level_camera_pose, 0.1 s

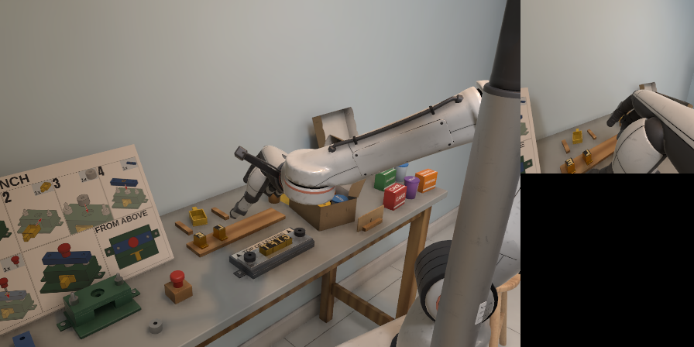R -37 449 896, -52 76 38, 22 -31 93, 60, tips 21 11 176, 21 122 178, 9 62 105, -14 57 94, -31 56 84. Base. Camera 649, 0 41 91, 100 0 0
R491612474448576538522469593060t500500500i500500500m500500500r500500500l500500500 B500500500

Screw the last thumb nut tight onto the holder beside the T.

done
